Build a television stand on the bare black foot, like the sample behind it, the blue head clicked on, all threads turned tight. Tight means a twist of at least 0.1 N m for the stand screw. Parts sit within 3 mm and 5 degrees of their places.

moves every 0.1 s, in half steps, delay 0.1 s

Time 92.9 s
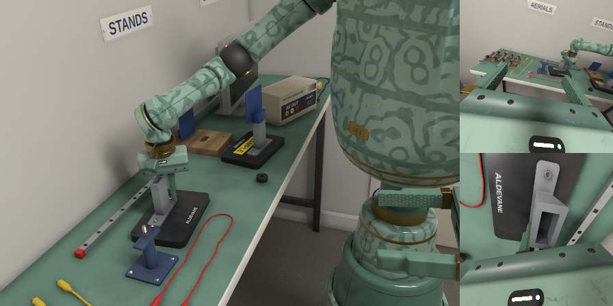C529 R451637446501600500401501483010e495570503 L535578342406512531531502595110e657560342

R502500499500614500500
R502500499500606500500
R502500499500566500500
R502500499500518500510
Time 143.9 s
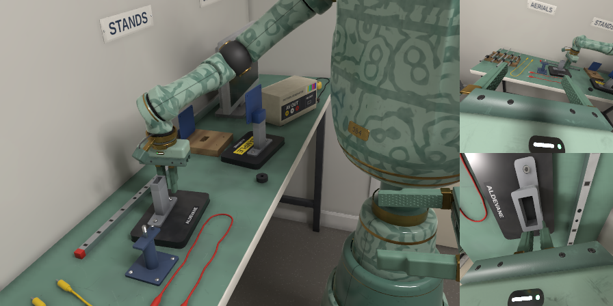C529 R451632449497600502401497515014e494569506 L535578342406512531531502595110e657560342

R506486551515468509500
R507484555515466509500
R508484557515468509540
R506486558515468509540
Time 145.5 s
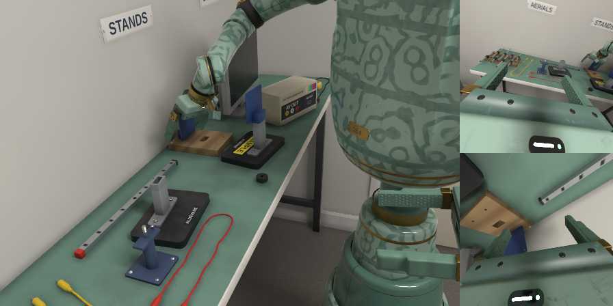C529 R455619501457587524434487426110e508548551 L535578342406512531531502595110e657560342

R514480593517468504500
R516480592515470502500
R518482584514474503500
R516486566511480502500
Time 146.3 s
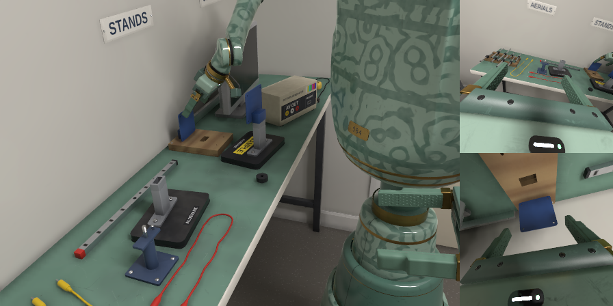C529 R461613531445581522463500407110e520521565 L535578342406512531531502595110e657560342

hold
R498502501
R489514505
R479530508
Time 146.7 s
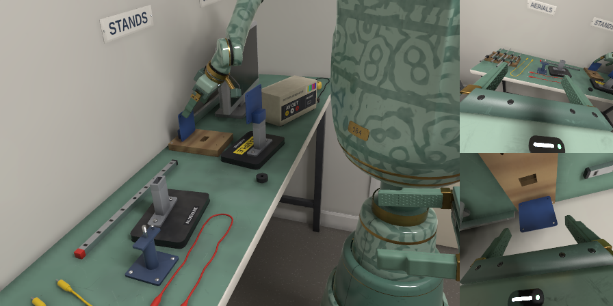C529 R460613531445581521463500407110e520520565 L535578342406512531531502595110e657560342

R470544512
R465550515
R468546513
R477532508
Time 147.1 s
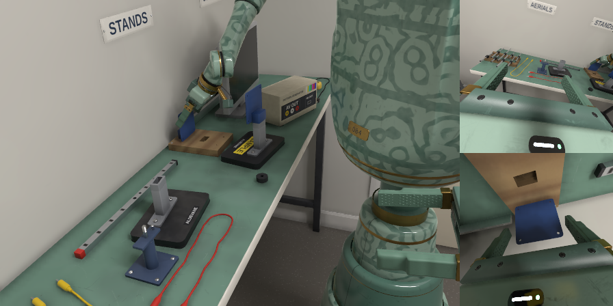C529 R454623534445581522463500407110e518528564 L535578342406512531531502595110e657560342

R489516505
hold
hold
hold
R500498500499500498460
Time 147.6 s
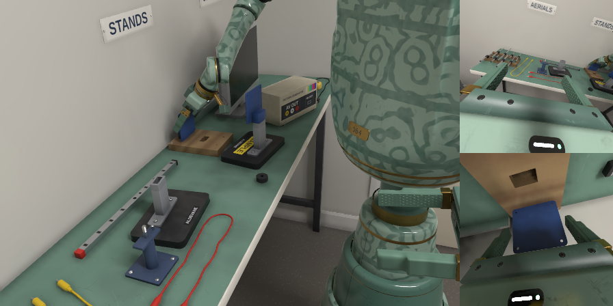C529 R451626535445581521463500407110e517532562 L535578342406512531531502595110e657560342

R500498500499500498460
R500500500500500500460
R500500500503500501490
R500500500500500500490
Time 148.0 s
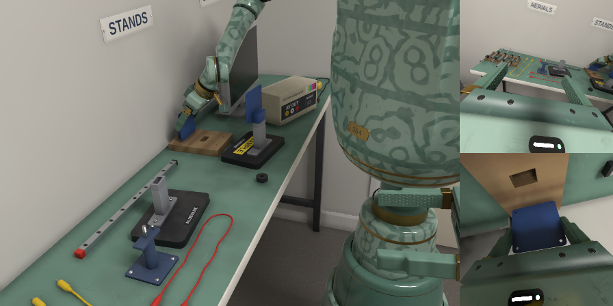C529 R451626534446581521463500407091e517532562 L535578342406512531531502595110e657560342

R500500500500500500490
hold
hold
hold
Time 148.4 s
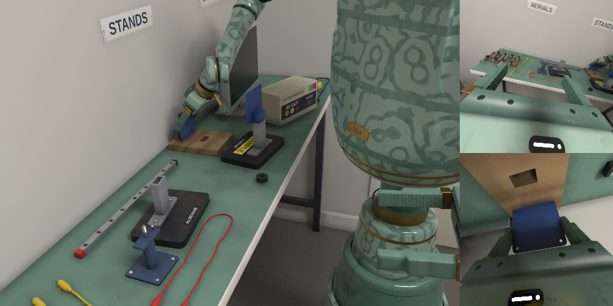C529 R451626534446581522463500407092e517532562 L535578342406512531531502595110e657560342

hold
R500488500
R500476500
R498468501
R500466500
R500468496
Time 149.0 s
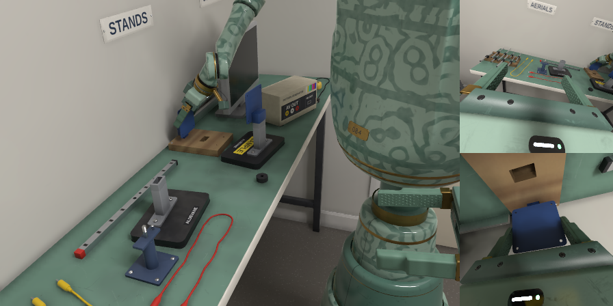C529 R451622534446581522463500407092e517529563 L535578342406512531531502595110e657560342

R500474486
R496474467
R493472445500498500500
R489472424500496500500
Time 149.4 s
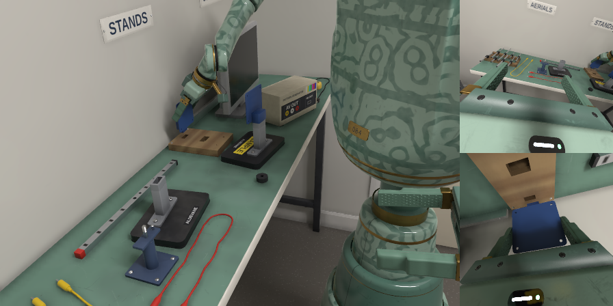C529 R451616531446581522463500407092e518527563 L535578342406512531531502595110e657560342

R488472408500496500500
R489472400500496500500
R487474399498496501500
R486476397498496501500
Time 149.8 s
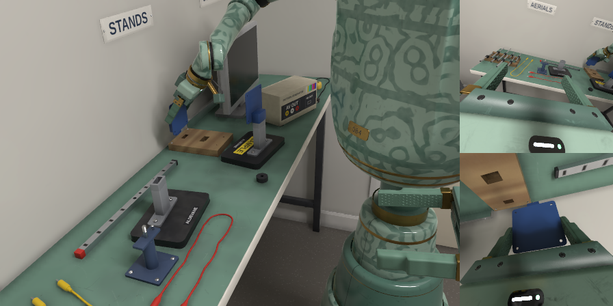C529 R449610513445581520466501406092e513536559 L535578342406512531531502595110e657560342

R485476398500496500500e454556444
R486478400501496502500
R487478399499496503500
R487478399498496501500
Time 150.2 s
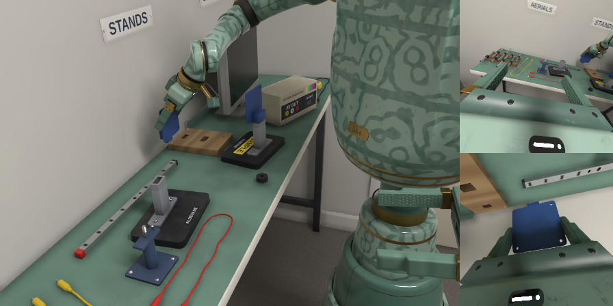C529 R446605491445581519469501405092e503548547 L535578342406512531531502595110e657560342

R487478399500496500500
R489480398500496500500
R489480398498496501500
R492478398
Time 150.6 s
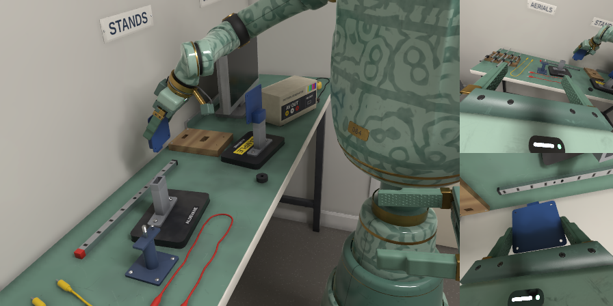C529 R443601469444581517471500404092e495557530 L535578342406512531531502595110e657560342

R495478399498496501500
R497478407
R498480416
R498486437500498500500
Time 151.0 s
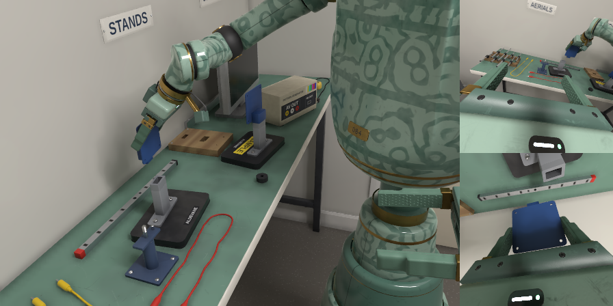C529 R442597448443581515473500404092e489561510 L535578342406512531531502595110e657560342

R499490458
R501494480
hold
hold
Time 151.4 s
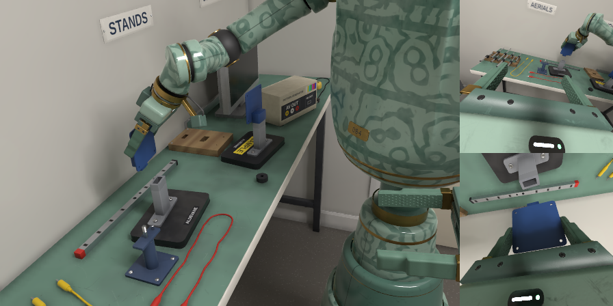C529 R441595438443581515474500403092e487561500 L535578342406512531531502595110e657560342

hold
R516504495500498500500
R530510491501496502500
R535512487501496502500
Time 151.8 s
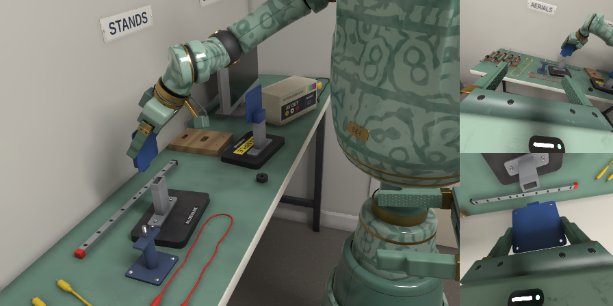C529 R444596437443581514475500403092e488561500 L535578342406512531531502595110e657560342

R530514488500496500500
R522518493
R511520498
R504520500
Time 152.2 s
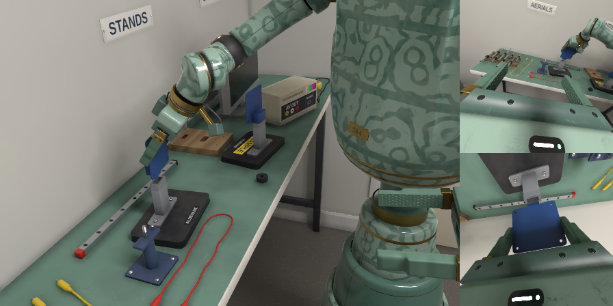C529 R449599436443581513477500403092e489564500 L535578342406512531531502595110e657560342

R502518499
R500518500
R499516503
R501510502
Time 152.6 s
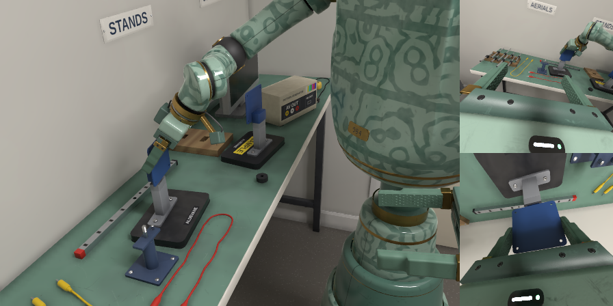C529 R449603435443581513477500403092e490565500 L535578342406512531531502595110e657560342

hold
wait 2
R500502500
R500506500
R501510502
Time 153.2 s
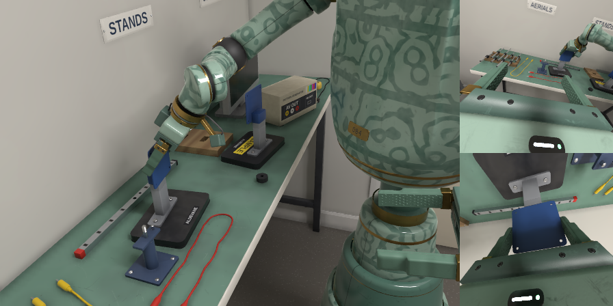C529 R449604435443581513477500403092e491566500 L535578342406512531531502595110e657560342

R501514502
R501518502
R499522503
R498524501
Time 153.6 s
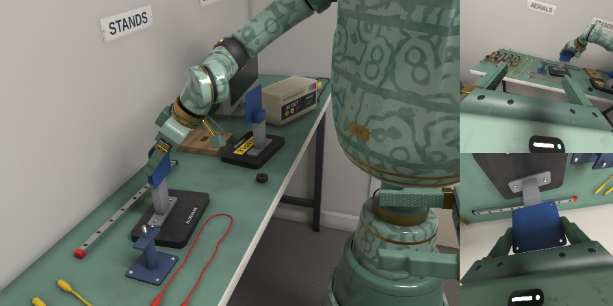C529 R450604435442580513477500403092e491566500 L536578342406511531531502595110e657560342

hold
hold
R499524503
R499526503
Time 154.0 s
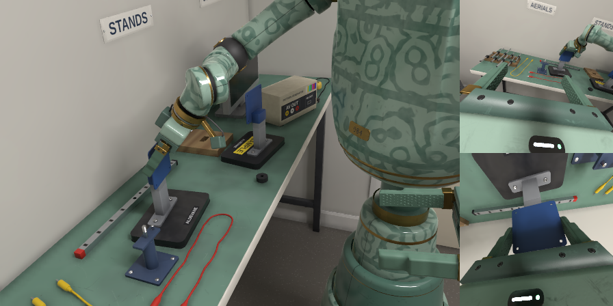C529 R449605435442580514477500403092e491566500 L536578342406511531531502595110e657560342

R499530503
R501532502
hold
R501532502
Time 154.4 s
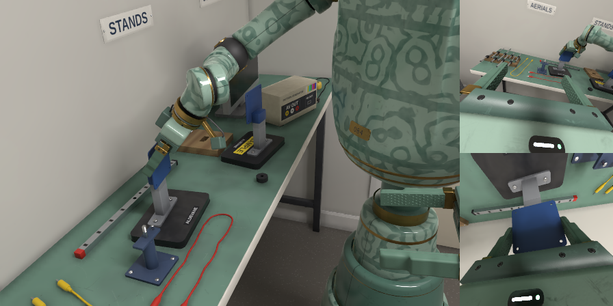C529 R449605435441579514477500403092e491566500 L536578342406511531531502595110e657560342

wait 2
R501526502
R501522502
R501516502
R501510502
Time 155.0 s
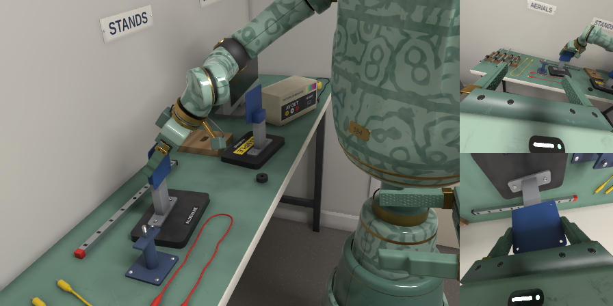C529 R449605435441579514477500403092e491566500 L536578342406511531531502595110e657560342

R501504502
R501500502
R501494502
R501488502
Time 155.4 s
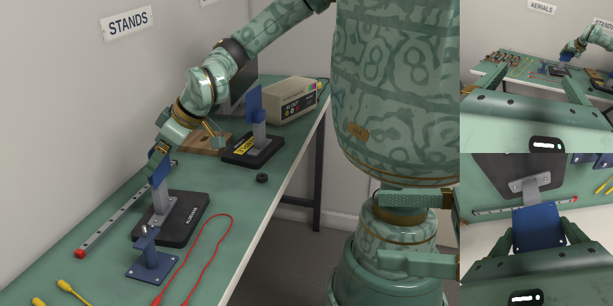C529 R449605435442580514477500403092e491566500 L535578342406512531531502595110e657560342

hold
hold
hold
hold
hold
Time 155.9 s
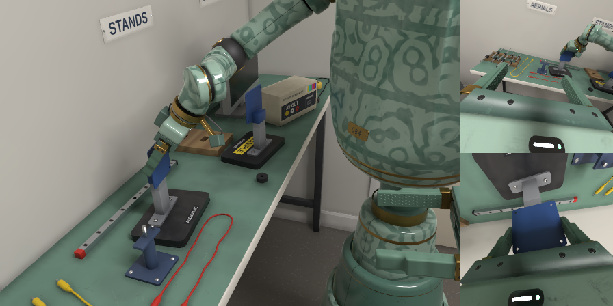C529 R449605436443581513477500403092e491566500 L535578342406512531531502595110e657560342

R502492499501500502518
R502496499
R504496500500500500500
hold
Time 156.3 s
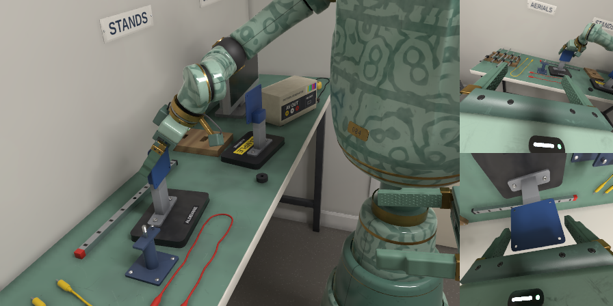C529 R449604435442580514477500403108e490565500 L535578342406512531531502595110e657560342

hold
hold
hold
hold
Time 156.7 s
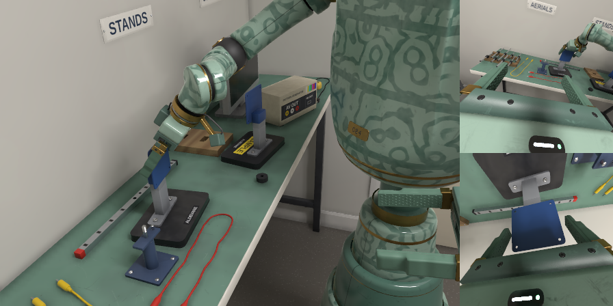C529 R449604435443581514477500403110e490565500 L535578342406512531531502595110e657560342

hold
hold
R500500500e483474504
Re470450505
Re465438505
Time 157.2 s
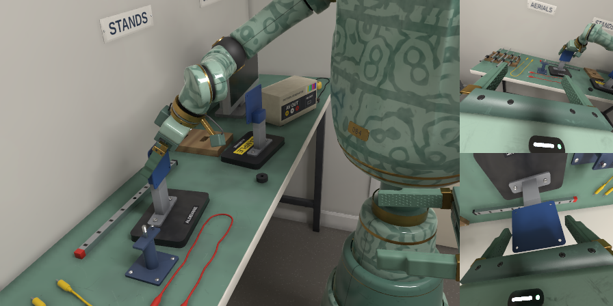C529 R449604435443581514477500403110e489564500 L535578342406512531531502595110e657560342

Re468438502
Re470438498
Re474438493
Re477438491
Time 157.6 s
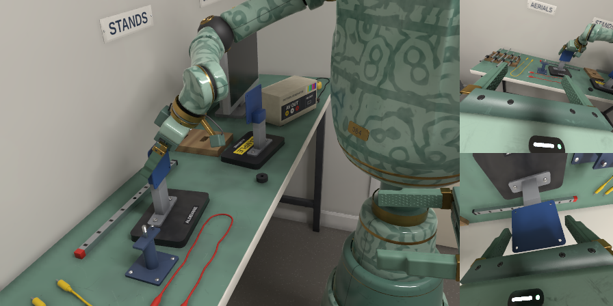C529 R449604435442581514477501403110e482551500 L535578342406512531531502595110e657560342

Re485452491
hold
hold
hold
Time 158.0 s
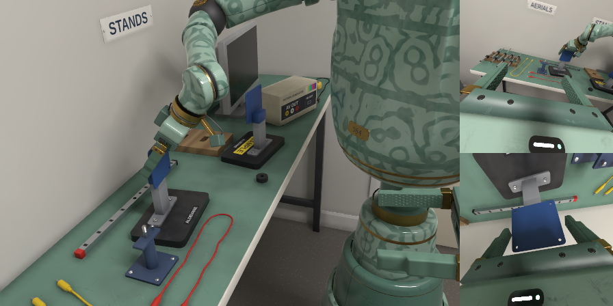C529 R449604435442581514477501403110e479541498 L535578342406512531531502595110e657560342

R510486496
R518474495
R525464494
R526464493
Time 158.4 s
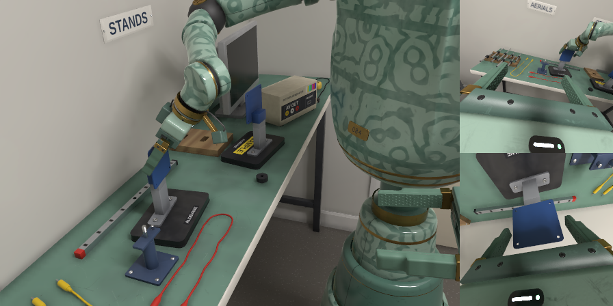C529 R451602435443581514478501403110e479540498 L535578342406512531531502595110e657560342

R528460492
R528458492
R523456492
R517454494
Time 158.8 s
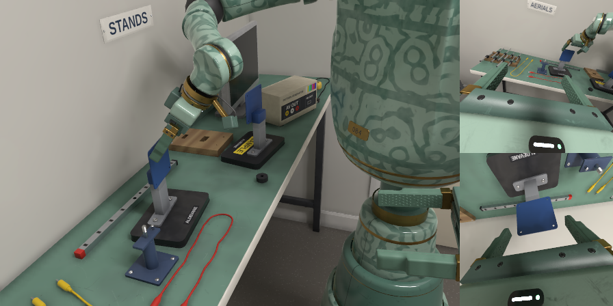C529 R456594434443581514478500403110e478535497 L535578342406512531531502595110e657560342

R507446496
R497438499
R492432503
R490430506
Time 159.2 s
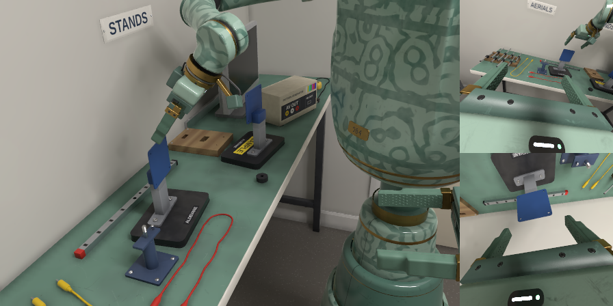C529 R459582432442581514478501403110e477528496 L535578342406512531531502595110e657560342

R490442506
R493460504
R497480502
R498494501498500501500
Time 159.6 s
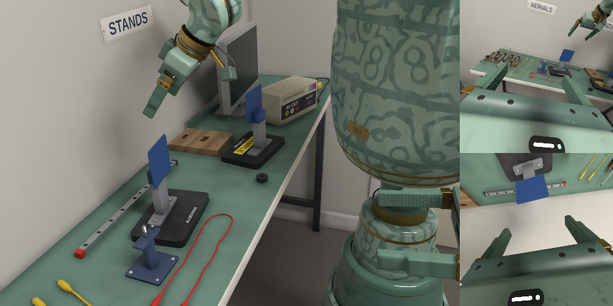C529 R457570433443581514478501403110e476520498 L535578342406512531531502595110e657560342

hold
hold
hold
hold
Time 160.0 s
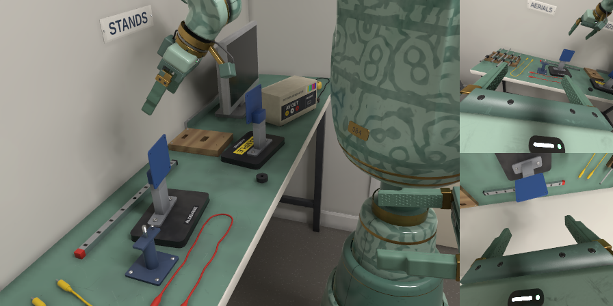C529 R457569434442581513478500403110e476519498 L535578342406512531531502595110e657560342

hold
hold
hold
hold
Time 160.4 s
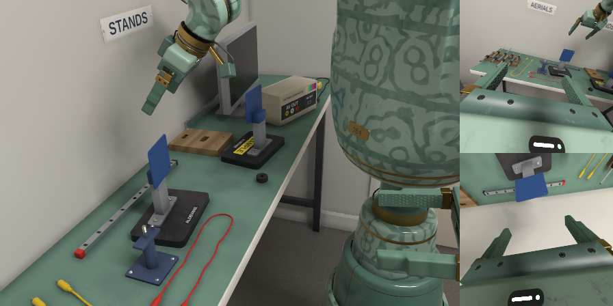C529 R456569434442581513478500403110e476519498 L535578342406512531531502595110e657560342

hold
hold
hold
hold
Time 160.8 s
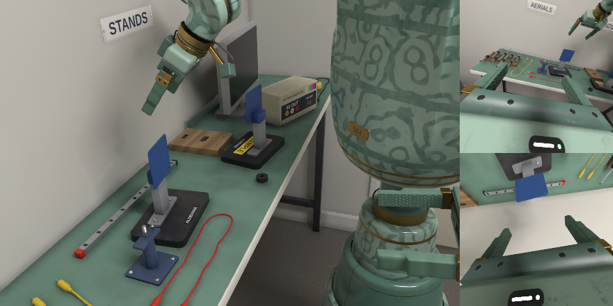C529 R456569434442581513478500403110e476519498 L535578342406512531531502595110e657560342

done
